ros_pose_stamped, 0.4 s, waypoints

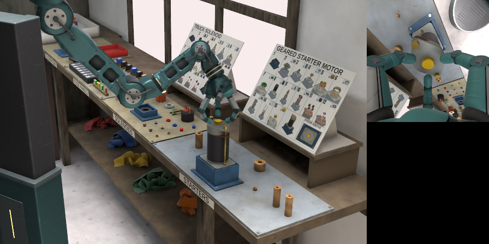R 428 -370 221, 1 -1 -100, 0 100 -1, 51, tips 0 -34 141, 30 17 142, -29 17 141. Base. Camera -1070 -1146 951, 78 48 -40, 52 -85 0
pose: {position: {x: 0.4282, y: -0.3699, z: 0.2207}, orientation: {x: -0.002, y: 1.000, z: -0.005, w: 0.005}}
gripper: {position: 0.0514}
thumb: {thumb_x: 0.0000, thumb_y: -0.0339, thumb_z: 0.1405}
index: {index_x: 0.0296, index_y: 0.0171, index_z: 0.1416}
middle: {middle_x: -0.0293, middle_y: 0.0169, middle_z: 0.1414}
base: {forward: 0.0000, left: 0.0000, turn_left: 0.000}

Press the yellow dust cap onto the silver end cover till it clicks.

pose: {position: {x: 0.4282, y: -0.3701, z: 0.2368}, orientation: {x: -0.002, y: 1.000, z: 0.000, w: 0.001}}
gripper: {position: 0.0787}
thumb: {thumb_x: 0.0000, thumb_y: -0.0469, thumb_z: 0.1525}
index: {index_x: 0.0416, index_y: 0.0241, index_z: 0.1526}
middle: {middle_x: -0.0413, middle_y: 0.0239, middle_z: 0.1524}
